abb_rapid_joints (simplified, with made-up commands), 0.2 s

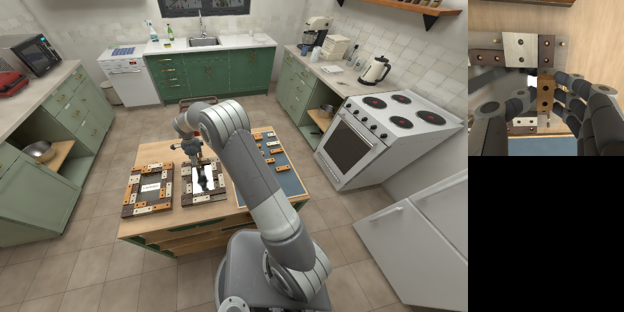R joints -39 47 0 81 -18 56 13, 575 413 81, 7 1 -100, 97 24 7, 25, tips 0 -26 176, 30 21 178, 0 22 178, -30 21 178. Torso joints 832. Base. Camera 16 161 815, 63 3 -78, 4 -100 0
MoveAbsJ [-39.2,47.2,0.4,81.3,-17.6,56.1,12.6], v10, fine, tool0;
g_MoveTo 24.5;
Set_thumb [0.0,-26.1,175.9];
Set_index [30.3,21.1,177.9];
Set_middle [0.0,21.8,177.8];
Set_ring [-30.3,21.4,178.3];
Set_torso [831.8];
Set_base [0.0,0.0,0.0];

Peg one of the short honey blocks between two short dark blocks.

MoveAbsJ [-39.4,48.0,0.4,80.4,-17.4,55.6,12.9], v50, fine, tool0;
g_MoveTo 9.6;
Set_thumb [0.0,-18.4,173.8];
Set_index [30.3,16.4,176.4];
Set_middle [0.0,18.8,177.0];
Set_ring [-30.3,17.5,177.2];
